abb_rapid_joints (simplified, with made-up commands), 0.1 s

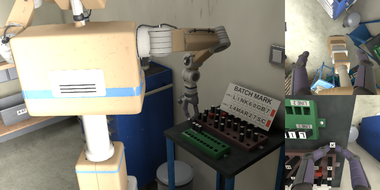R joints 78 55 -121 95 -49 -11 89, 318 -404 48, 0 0 -100, 77 64 0, 9, tips 0 -13 146, 0 12 146. L joints 126 3 -110 84 -76 37 -101, 398 98 388, 0 0 -100, 0 -100 0, 126, tips 0 75 146, 0 -74 147. Torso joints 706. Base. Camera -1059 -342 859, 89 11 -44, 9 -99 -8
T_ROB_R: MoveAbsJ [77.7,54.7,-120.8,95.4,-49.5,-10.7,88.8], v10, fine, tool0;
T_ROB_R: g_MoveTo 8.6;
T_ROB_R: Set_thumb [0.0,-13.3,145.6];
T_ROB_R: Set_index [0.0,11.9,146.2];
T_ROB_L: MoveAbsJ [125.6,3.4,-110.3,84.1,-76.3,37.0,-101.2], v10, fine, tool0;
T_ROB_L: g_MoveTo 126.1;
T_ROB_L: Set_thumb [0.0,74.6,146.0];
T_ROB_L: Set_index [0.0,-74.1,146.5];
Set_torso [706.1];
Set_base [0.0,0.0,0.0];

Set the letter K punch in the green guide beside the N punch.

T_ROB_R: MoveAbsJ [78.8,55.2,-120.5,94.0,-50.4,-9.1,87.4], v80, fine, tool0;
T_ROB_R: g_MoveTo 0.0;
T_ROB_R: Set_thumb [0.0,-1.5,140.7];
T_ROB_R: Set_index [0.0,-5.9,138.3];
